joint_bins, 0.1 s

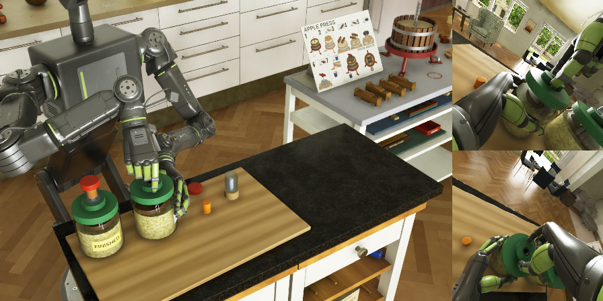R joints 89 35 -71 108 -124 111 -92, 508 -156 162, -1 1 -100, 89 -46 -1, 29, tips 14 16 124, 15 75 126, 6 45 63, -10 42 56, -22 41 51. L joints 34 10 -59 105 -16 -47 124, 505 -145 80, 33 -90 -27, -94 -32 -10, 96, tips 15 15 122, 21 -109 123, 4 -103 126, -13 -100 122, -28 -105 102. Torso joints 431. Base. Camera 1318 -705 888, -59 59 -56, 71 70 -2

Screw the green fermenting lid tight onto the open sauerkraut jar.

148 118 100 111 154 129 171 36 128 128 128 128 128 128 128 128 128 128 128 128 128 128 128 128 128 128 128 128 128 128 242 128 128 128 128 128 128 128 128 128 128 128 128 128 128 128 129 128 128 128
